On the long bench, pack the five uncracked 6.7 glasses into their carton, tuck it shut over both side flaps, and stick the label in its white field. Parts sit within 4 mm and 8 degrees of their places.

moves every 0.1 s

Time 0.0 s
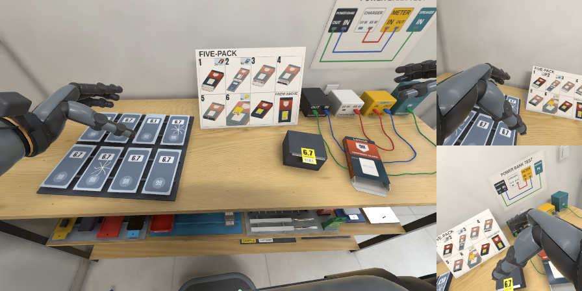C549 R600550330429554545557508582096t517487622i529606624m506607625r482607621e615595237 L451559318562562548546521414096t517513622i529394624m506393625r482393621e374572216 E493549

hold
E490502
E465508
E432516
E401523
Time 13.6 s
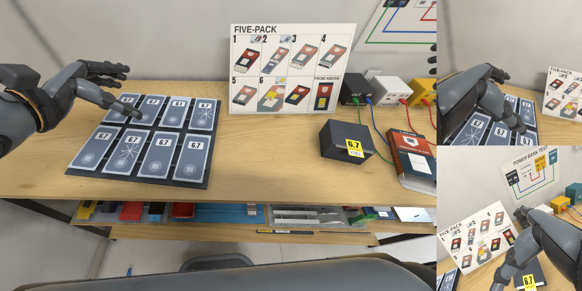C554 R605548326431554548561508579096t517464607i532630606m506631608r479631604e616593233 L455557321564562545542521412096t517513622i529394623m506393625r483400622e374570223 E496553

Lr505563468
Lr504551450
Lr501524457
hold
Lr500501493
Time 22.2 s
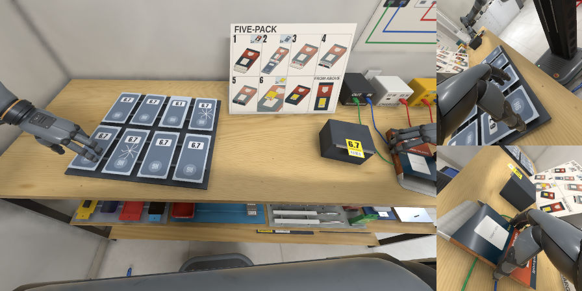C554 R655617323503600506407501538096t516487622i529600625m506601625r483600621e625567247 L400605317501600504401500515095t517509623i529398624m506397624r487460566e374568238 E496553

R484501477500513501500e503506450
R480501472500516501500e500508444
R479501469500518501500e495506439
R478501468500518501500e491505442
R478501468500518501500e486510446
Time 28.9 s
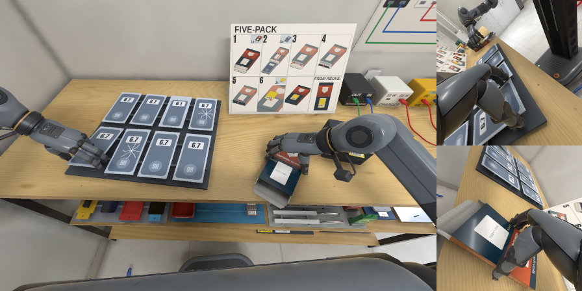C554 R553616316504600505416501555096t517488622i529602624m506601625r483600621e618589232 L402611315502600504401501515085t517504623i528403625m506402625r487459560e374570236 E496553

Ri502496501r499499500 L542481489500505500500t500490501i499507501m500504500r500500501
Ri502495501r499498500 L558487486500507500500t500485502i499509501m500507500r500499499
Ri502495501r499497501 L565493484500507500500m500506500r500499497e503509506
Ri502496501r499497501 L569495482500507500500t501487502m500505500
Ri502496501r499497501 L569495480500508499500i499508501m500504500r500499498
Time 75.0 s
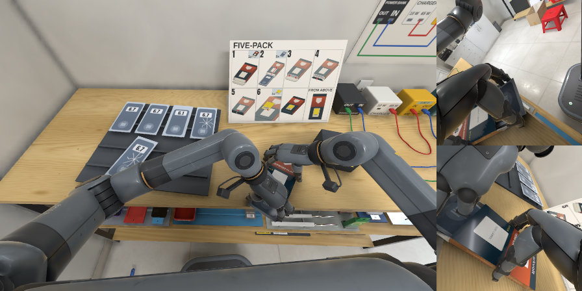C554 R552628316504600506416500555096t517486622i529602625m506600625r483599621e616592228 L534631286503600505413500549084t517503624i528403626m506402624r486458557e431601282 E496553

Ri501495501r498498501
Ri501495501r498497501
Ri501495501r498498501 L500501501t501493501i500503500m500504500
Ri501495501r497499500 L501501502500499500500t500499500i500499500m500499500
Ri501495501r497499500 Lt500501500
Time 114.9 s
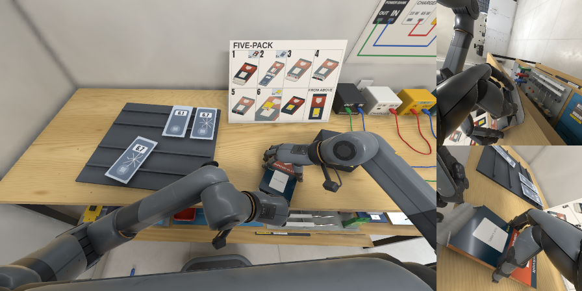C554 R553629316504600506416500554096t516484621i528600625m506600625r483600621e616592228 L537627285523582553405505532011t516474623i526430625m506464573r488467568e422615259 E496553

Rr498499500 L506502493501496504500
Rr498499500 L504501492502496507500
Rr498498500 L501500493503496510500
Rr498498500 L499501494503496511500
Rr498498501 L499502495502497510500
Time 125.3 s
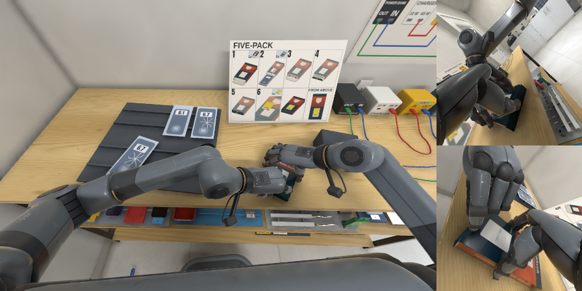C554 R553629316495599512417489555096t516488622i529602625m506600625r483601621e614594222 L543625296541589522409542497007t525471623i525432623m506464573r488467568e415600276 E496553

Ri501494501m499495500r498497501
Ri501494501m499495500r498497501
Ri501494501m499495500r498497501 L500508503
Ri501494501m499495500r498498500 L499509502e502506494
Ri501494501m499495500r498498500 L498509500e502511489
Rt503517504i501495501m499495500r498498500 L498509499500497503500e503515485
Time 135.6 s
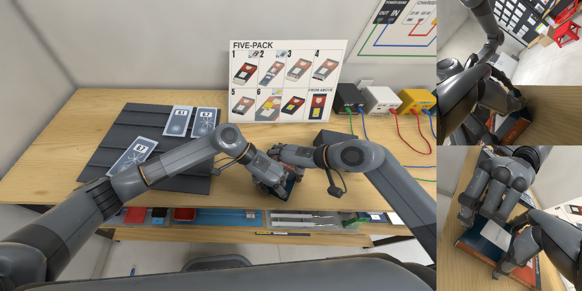C554 R553629316495599512417489555096t517488622i529602625m506600625r483601621e613594222 L543625299548588498434537565012t539474622i526428624m506464573r488467568e430602281 E496553

Ri501494501m499495500r497497501 L501500503500501499500
Ri501494501m499495500r497497501 L501500502
Ri501494501m499495500r497497501 Lt500501501
Ri501494501m499495500r497498500
Ri501494501m499495500r497498500 Lt500501500
Rt500517504i501494501r497498500 L500500500t500501500
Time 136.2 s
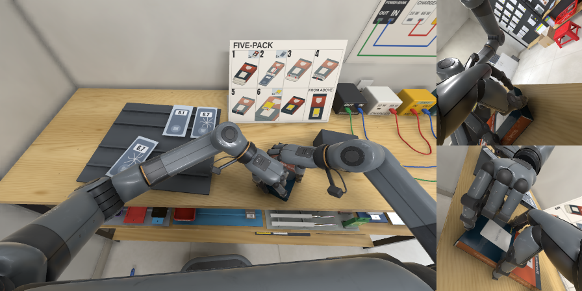C554 R553629316495599512417489555096t517488622i529602625m506600625r483601621e613594222 L544625299548588498434538565011t542473622i526428624m506464573r488467568e431602281 E496553

Ri501494501r497497501 L496497494
Ri501494501r497497501 L492491487t500501500
Ri501494501r497497501 L490480485
Ri501494501r497498500 L491470487
Ri501494501r497498500 L494472491
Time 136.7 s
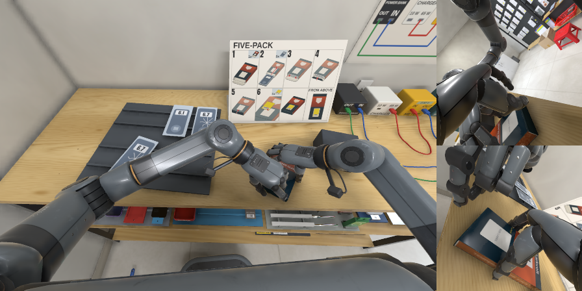C554 R553629316495599512417489555096t517488622i529602625m506600625r483601621e614594222 L540616293548587498435538566012t542474622i526428624m506464573r488467568e425600281 E496553

Ri501494501r497498500 L496480494
Ri501494501r497497501 L498489497
Ri501494501r497497501
Ri501494501r497497501
Ri501494501r497498500
Rt500514503i501495501m500496500r498499500
Rt500505501i500499500m500499500r499499500
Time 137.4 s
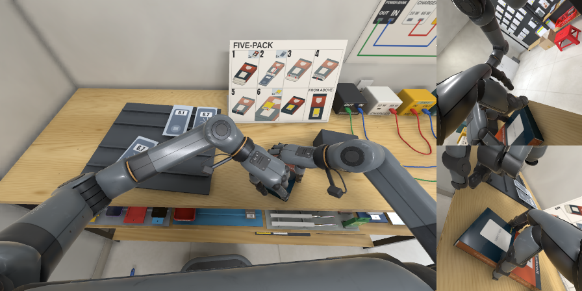C554 R553629316495599512417489555096t517488622i529602625m506601625r483601621e613594222 L539612292548588498435538566012t542474622i526428624m506464573r488467568e424598282 E496553

Rt500499500i500501500m500501500r500500501
Rt500498499i500502499r500501500
Rt500499499i500503499m500502500r500502500
Rt500498499i500503499m500503500r500503500
Rt500496497i501509496m500507498r499507499
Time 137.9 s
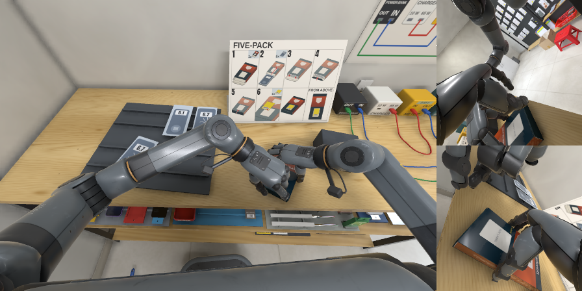C554 R553629316495599512417489555096t517485620i529604624m506603625r482603621e613594222 L539612292548588498435538566012t542474622i526428624m506464573r488467568e424598282 E496553

Rt500489495i502515492m500514493r499514494
Rt500488495i502514492
Ri501512493m500512493r499508495
Rt500496498i501508494r499507495
Ri501507494
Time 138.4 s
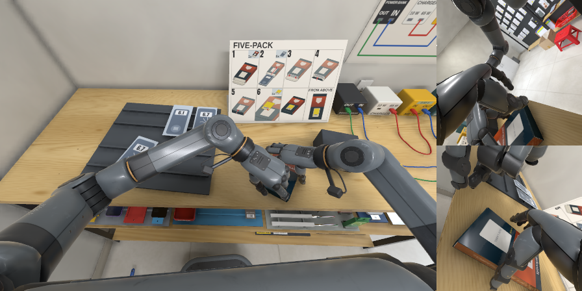C554 R553629316495599512417489555096t517475617i530617618m506620617r481618614e613594222 L539612292548588498435538566012t542474622i526428624m506464573r488467568e424598282 E496553

Ri501507495
hold
Ri500499499
hold
R500499500
R500492500
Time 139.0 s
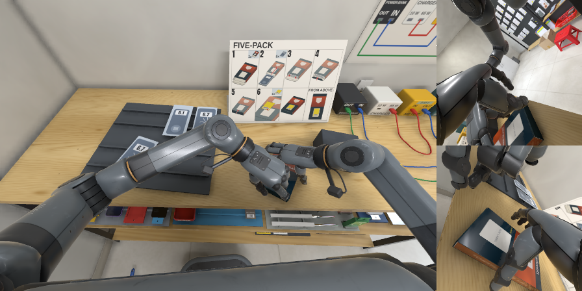C554 R553629316495599512417489555096t516472615i531620614m506621616r480622612e613594222 L539612292548588498435538566012t542474622i526428624m506464573r488467568e424598282 E496553

R500483500
R500475499
R500471499
R500475499
R500481500
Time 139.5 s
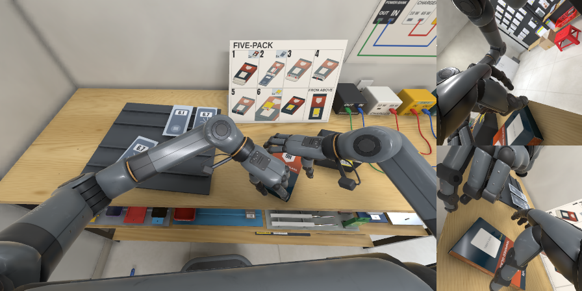C554 R553616316495599512417489555096t516472615i531620614m506621616r480622612e616591224 L539612292548588498435538566012t542474622i526428624m506464573r488467568e424598282 E496553

R500490500
hold
hold
R500500500
Rt500501501i500499502r500499501
Rt500505503i499494505m500497502r502480506
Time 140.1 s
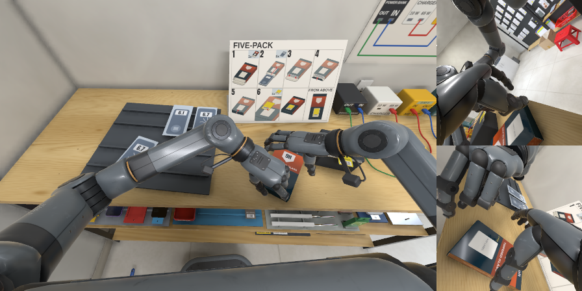C554 R553614316495599512417489555096t517474616i531620615m506621616r481621613e617591225 L539612292548588498435538566012t542474622i526428624m506464573r488467568e424598282 E496553

Rt500510505i499489508m500491506r505441497
Rt500511505i499489507m500488508r506427472
Ri499491505m500489507r504444454
Rm500494503
Rm500497501
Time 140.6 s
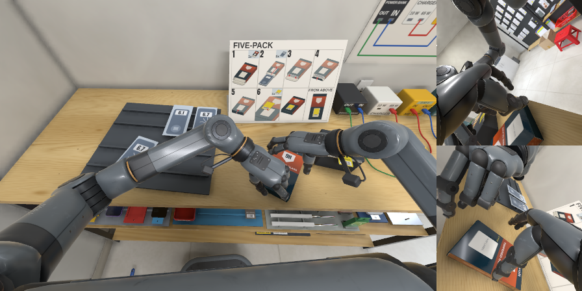C554 R553614316495599512417489555096t517487622i529606623m506608625r487540574e617591225 L539612292548588498435538566012t542474622i526428624m506464573r488467568e424598282 E496553

Rr500499493
Rr500500494
hold
Lt500502500i500498500
Lt497514503i502484500m500496512r500499505
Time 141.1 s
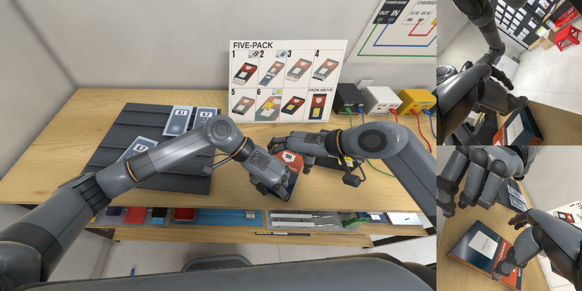C554 R553614316495599512417489555096t517487622i529606623m506607625r487540567e617591225 L539612292548588498435538566014t542476622i526427624m506464573r488467568e424598282 E496553

Lt489536501i504464495m500475535r500491525
Lt485549493i505455488m500436542r497456546
Lt484546483i504462485m500419524r493418536
Lt486529484m500430499r493419512
Lt490514490i501488492m500466491
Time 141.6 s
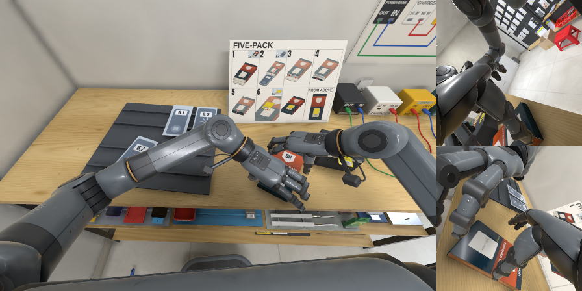C554 R553614316495599512417489555096t517487622i529606623m506607625r487540567e617591225 L539612292548588498435538566096t521531613i531375610m506377612r481385613e424598282 E496553

Lt493509492i501494495m500485493r498481492
Lr499489493
Lt499502497
R500499500t500509502i499493501m500497500 Lt500497504i500503503m500503503r500501502
R503494499500496498500t500515502i499488501m500491500 Lt500494506i499505505m500505505
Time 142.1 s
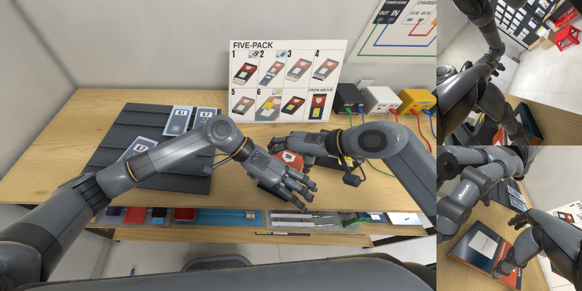C554 R553613316495599512417490554095t517492623i529601624m506605625r487540567e617590225 L539612292548588498435538566096t517534610i532372608m506371610r480372606e424598282 E496553

R506487499499492495500t500517501i499485501m500488500 Lt500495503m500506504
R510480499498487492500t500512500i499487500m500488500 Lt500495503i499506504m500506504r501505504
R513473499498483490500t500510500i499488500m500488500 Li500502501m500501500
R515468498498480488500t500512500i499488500m500488500 Lt500494505i500502501m500501500
R517464497497477487500i499488500m500488500 Lt500499501m500499500
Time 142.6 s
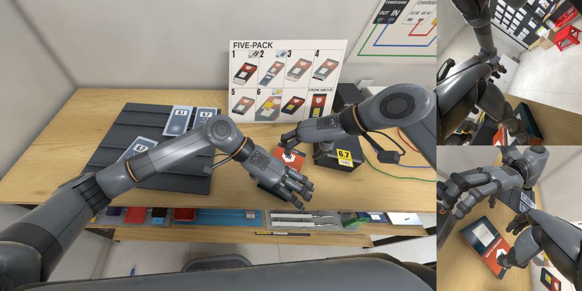C554 R560600315510599510404507527054t517513624i527580625m506586625r487540567e622581236 L539612292548588498435538566096t517526616i531377612m506376613r480378612e424598282 E496553

R519462497497476486500t500505500i500495500m500488500 Lt499499500i500502501m500501501
R519463497497476486500t500503500i500495500m500489500 L499500501t499495502i500504503m500503502
R518469497497476486500t500502500m500495500 L499500508500499502500t500501499i500500501m500500501
R518475497497475485500t500503500m500497500 L499501517501498504500t500499501i500501500m500501500
R519486497497475485500t500504500e503458510 L499501525501497505500t500504498i500500501m500501501
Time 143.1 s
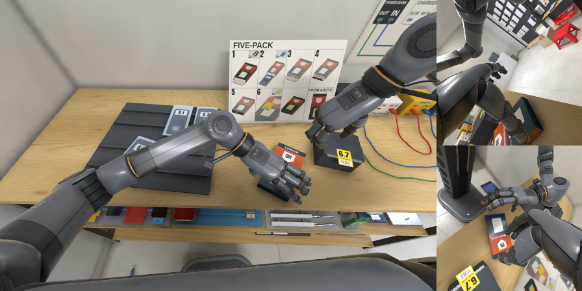C554 R571583313530594515407532481040t517518624i526574625m506574625r487540567e626563250 L538612297545589499432535565096t517526616i531379614m506377614r480378612e425597284 E496553

R519497497497476486500i500498500m500497500e503451500 L499502531501496506500t500500501i500502501e503492507
R519509496497476486500t500501500i500499500m500499500e501462498 L499502535502496507500t500496502i500504502m500502501e510487514
R518518495497476486500t500501500e499471497 L499502537502496508500t500502499i500500499m500500501
R518523496497476485500i500501500m500501500e498473498 L499502540502495509500t500505497i500498499
R519525496497476485500e498481499 L499503540502495509500
